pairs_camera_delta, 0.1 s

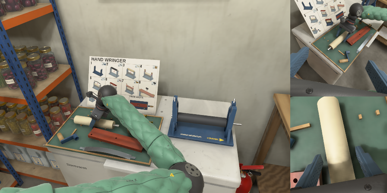R -262 127 1053, -43 66 62, 26 -57 78, 63. L -612 -91 803, 80 30 53, 29 57 -77, 110. Base. Camera 735, -6 -81 -58

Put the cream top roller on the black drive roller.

R: position x=-5 y=+9 z=+6 rotation rx=+0.1 ry=+0.1 rz=+0.0 | L: position x=+0 y=+0 z=-1 rotation rx=+0.1 ry=+0.0 rz=+0.0
